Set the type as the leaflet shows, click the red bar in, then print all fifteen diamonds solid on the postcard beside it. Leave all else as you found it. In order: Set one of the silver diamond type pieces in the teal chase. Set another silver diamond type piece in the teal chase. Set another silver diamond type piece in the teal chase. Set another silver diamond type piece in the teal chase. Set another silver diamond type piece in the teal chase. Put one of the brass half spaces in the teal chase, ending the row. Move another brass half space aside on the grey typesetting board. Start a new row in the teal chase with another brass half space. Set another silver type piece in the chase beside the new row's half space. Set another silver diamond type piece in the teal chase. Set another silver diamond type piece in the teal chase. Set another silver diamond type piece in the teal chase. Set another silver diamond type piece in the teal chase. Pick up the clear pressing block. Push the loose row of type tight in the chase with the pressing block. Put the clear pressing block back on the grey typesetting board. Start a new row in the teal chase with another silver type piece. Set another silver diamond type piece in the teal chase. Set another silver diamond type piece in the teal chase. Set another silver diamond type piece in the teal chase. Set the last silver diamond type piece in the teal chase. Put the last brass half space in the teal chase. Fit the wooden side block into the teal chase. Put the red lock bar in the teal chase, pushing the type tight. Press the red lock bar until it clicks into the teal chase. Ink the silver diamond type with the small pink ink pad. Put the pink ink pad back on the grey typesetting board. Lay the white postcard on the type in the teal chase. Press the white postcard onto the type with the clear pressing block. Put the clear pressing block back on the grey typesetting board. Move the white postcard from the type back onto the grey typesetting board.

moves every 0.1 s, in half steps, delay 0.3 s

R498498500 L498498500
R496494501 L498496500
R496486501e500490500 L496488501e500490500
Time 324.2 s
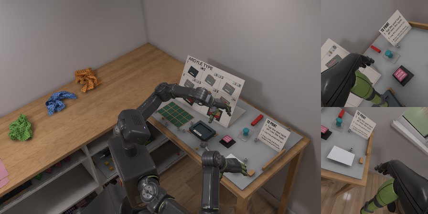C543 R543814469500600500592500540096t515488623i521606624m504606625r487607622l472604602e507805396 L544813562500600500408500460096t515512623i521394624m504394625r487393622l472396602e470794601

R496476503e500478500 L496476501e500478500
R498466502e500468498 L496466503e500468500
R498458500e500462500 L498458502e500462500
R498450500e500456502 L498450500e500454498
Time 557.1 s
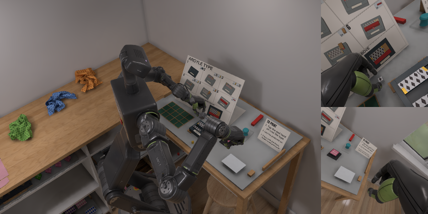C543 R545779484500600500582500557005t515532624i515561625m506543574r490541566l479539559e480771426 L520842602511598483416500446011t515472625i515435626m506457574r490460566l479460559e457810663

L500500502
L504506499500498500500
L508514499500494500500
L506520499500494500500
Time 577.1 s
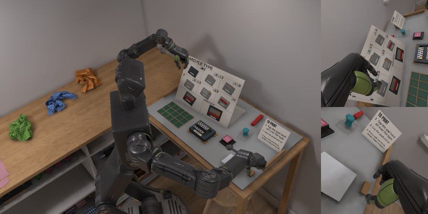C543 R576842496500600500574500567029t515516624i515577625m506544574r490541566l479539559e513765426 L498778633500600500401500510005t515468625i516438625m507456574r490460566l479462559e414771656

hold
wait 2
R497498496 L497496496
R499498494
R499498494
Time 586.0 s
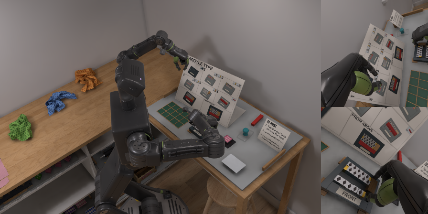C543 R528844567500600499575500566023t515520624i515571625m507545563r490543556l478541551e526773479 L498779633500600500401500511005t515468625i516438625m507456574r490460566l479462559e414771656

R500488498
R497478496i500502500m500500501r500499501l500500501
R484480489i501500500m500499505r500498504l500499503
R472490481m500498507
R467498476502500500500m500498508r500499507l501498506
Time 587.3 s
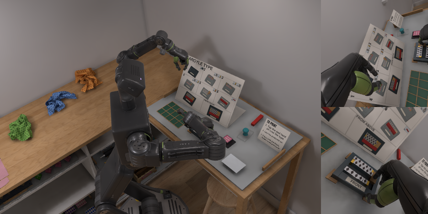C543 R521842562500600500575500566026t515518624i515575625m507543574r490540565l478539559e526772475 L498779633500600500401500511005t515468625i516438625m507456574r490460566l479462559e414771656

hold
R498500498
Ri500499501
hold
R499500496
hold
R501502494
R503500493
Ri500500499
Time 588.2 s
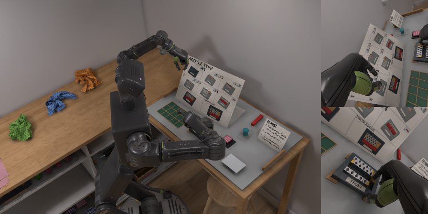C543 R521842562500600500575499566025t515518624i515574626m507543574r490540566l479539559e526772475 L498779633500600500401500511005t515468625i516438625m507456574r490460566l479462559e414771656

R501500494
hold
R499500496
hold
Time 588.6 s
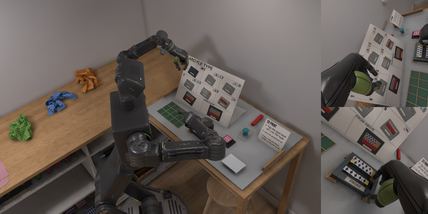C543 R521842561500600500575500566025t515518624i515574625m507543574r490540566l479539559e526772474 L498779633500600500401500511005t515468625i516438625m507456574r490460566l479462559e414771656

Ri499501500
hold
R497496496
R495494493i500501501
R488494488
R478498482i500499500
R478504482i500499500
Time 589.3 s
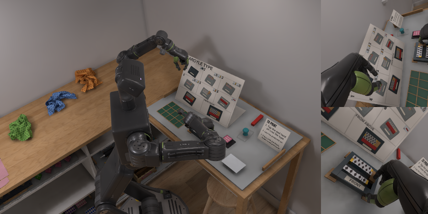C543 R521842560500600500575500566026t515518624i514576625m507543574r490540566l479539559e526772474 L498779633500600500401500511005t515468625i516438625m507456574r490460566l479462559e414771656

R483512485
R490516492
R493516497
R496510501
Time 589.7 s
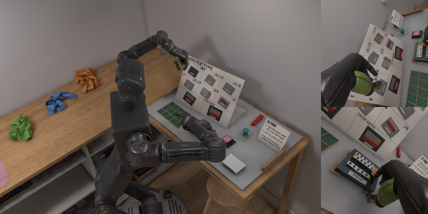C543 R517843557500600500575500566026t515518624i515575626m507543574r490540566l479539559e526773472 L498779633500600500401500511005t515468625i516438625m507456574r490460566l479462559e414771656

R496504503
R494498503
R494498503
R494498503
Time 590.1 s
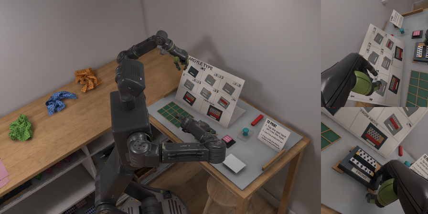C543 R517845557500600500575500566026t515518624i515575626m507543574r490540566l479539559e526775473 L498779633500600500401500511005t515468625i516438625m507456574r490460566l479462559e414771656

hold
R496498501
hold
hold
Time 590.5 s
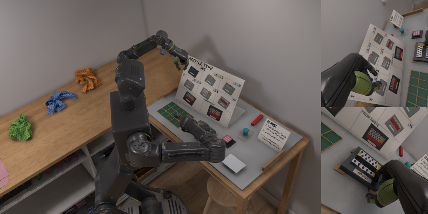C543 R516846558500600500575500566026t515518624i515575626m507543574r490540566l479539559e526775474 L498779633500600500401500511005t515468625i516438625m507456574r490460566l479462559e414771656

hold
Ri501499499
R499496496
R502496491
R502490491
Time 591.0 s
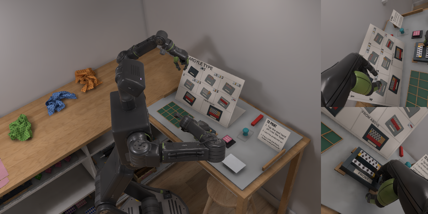C543 R516846559500600500575500566026t515518624i515575626m507543574r490540566l479539559e526775474 L498779633500600500401500511005t515468625i516438625m507456574r490460566l479462559e414771656

R502480491
R503472493
R501470496i499501501
R497476496
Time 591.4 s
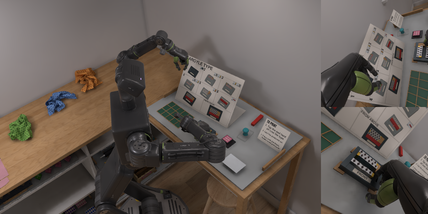C543 R516844558500600500575500566025t515518624i516574625m507543574r490540566l479539559e526774473 L498779633500600500401500511005t515468625i516438625m507456574r490460566l479462559e414771656

hold
R500496498
R500498498
hold
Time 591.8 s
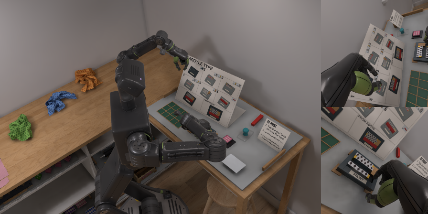C543 R517839557500600500575500566026t515518624i515575626m507543574r490540566l479539559e527771472 L498779633500600500401500511005t515468625i516438625m507456574r490460566l479462559e414771656

R499502496509500502500
R499508492523502506500
R500514488532502508500
R499518486534500508500
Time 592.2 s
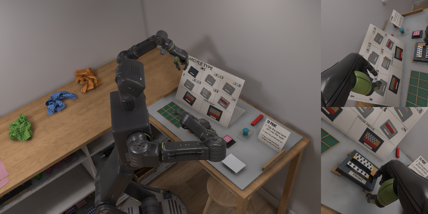C543 R517839557500600501575500566026t515518624i515575626m507543574r490540566l479539559e527771471 L498779633500600500401500511005t515468625i516438625m507456574r490460566l479462559e414771656

R500520488534500508500
R501520492534500506500
R499518496525500506500
R497518496e482542477
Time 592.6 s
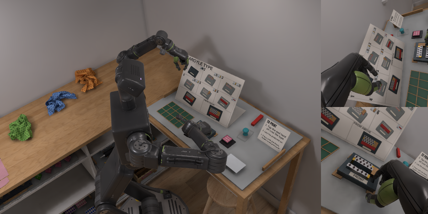C543 R516842556495598520576491564026t515518624i515575626m507543574r490540566l479539559e525779460 L498779633500600500401500511005t515468625i516438625m507456574r490460566l479462559e414771656

R498512498e486532492
R496506501e492522499
R494502503e497514505
R494500503
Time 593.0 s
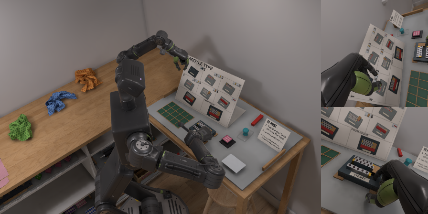C543 R516846556491593536576483562026t515518624i515575626m507543574r490540566l479539559e521790451 L498779633500600500401500511005t515468625i516438625m507456574r490460566l479462559e414771656

R494498503
R494496503
hold
hold
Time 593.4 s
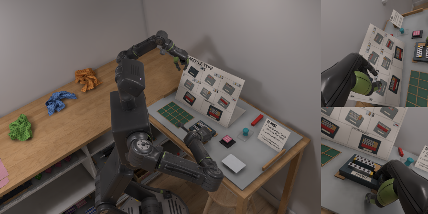C543 R516847557491593536577483562026t515518624i515575626m507543574r490540566l479539559e520793451 L498779633500600500401500511005t515468625i516438625m507456574r490460566l479462559e414771656

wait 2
R496498499
R496498501
R496498501e497510505
R496498501
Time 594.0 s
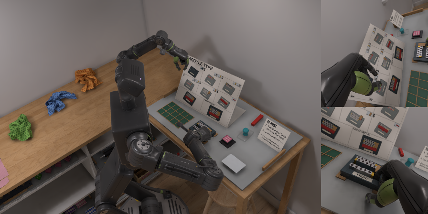C543 R515847558491593536577483562026t515518624i515575626m507543574r490540566l479539559e520793452 L498779633500600500401500511005t515468625i516438625m507456574r490460566l479462559e414771656

hold
hold
Ri501499499
hold
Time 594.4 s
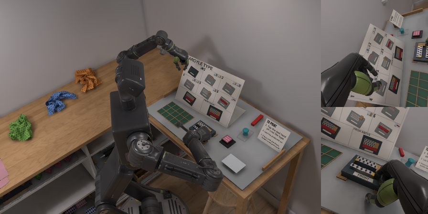C543 R515847558491593536577483562026t515518624i514575626m507543574r490540566l479539559e519795452 L498779633500600500401500511005t515468625i516438625m507456574r490460566l479462559e414771656

hold
hold
R501496496
R505492493i501500501
R505484493
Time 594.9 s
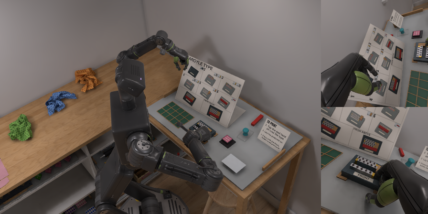C543 R515847558491593536577483562026t515518624i515575625m507543574r490540566l479539559e519795452 L498779633500600500401500511005t515468625i516438625m507456574r490460566l479462559e414771656

R505478495
R509476502i499500500
R512480510
R513490514
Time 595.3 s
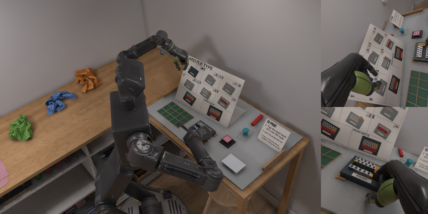C543 R516844558491593537576483562026t515518624i516575626m507543574r490540566l479539559e520792451 L498779633500600500401500511005t515468625i516438625m507456574r490460566l479462559e414771656

R513498514
R508502509
R502504502
hold
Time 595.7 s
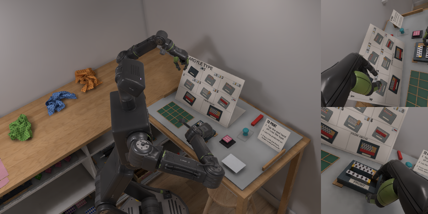C543 R519842561491593536576483562026t515518624i515575626m507543574r490540566l479539559e521790454 L498779633500600500401500511005t515468625i516438625m507456574r490460566l479462559e414771656

hold
hold
hold
hold
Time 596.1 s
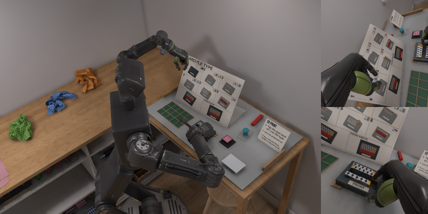C543 R519843561491593537576483562026t515518624i515575626m507543574r490540566l479539559e521791454 L498779633500600500401500511005t515468625i516438625m507456574r490460566l479462559e414771656

hold
Ri500499500
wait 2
R501502496
hold
R501500494
R503500493i500499499
R503500493
hold
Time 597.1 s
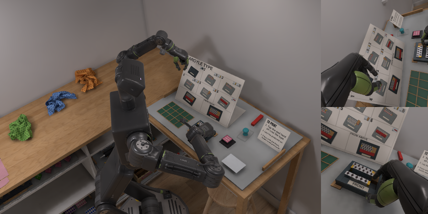C543 R519843561491593537576483562026t515518624i515575626m507543574r490540566l479539559e521791454 L498779633500600500401500511005t515468625i516438625m507456574r490460566l479462559e414771656

hold
hold
R499478494 L502490475t500512500i500488500
R498454488498502500500i499500501 L509484452500500498500t500524500i500476500
R500434467496504499500 L523482427499500494500t500534500i499466500
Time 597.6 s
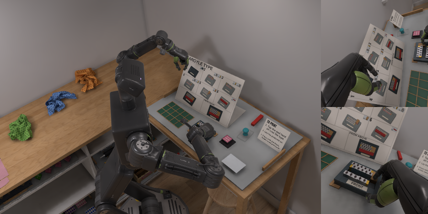C543 R520843560491593537576483562026t515518624i515574625m507543574r490540566l479539559e521791453 L498779633500600500401500511005t515468625i516438625m507456574r490460566l479462559e414771656

R502426443494506499500 L537486412496500491500t500533498i500468498
R504422420491508498500 L552494405495500485500t500522498i500479498
R504424408489508498500 L566504405492500481500t500511498
R504426402490506500500 L575514409489500475500
